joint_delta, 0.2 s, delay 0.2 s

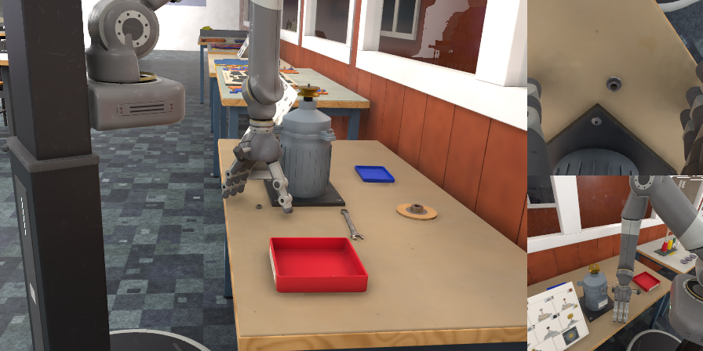R joints 4 43 0 137 -17 0 -94, 394 -23 33, 0 0 -100, -29 96 0, 152, tips 0 -92 177, 30 91 178, 0 89 179, -30 91 178. Torso joints 763. Base. Camera -317 -1035 488, 55 77 -31, 82 -57 4

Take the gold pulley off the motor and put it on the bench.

R529420530523478568482475t500516500i500481500m500481500r500481500 B500500500
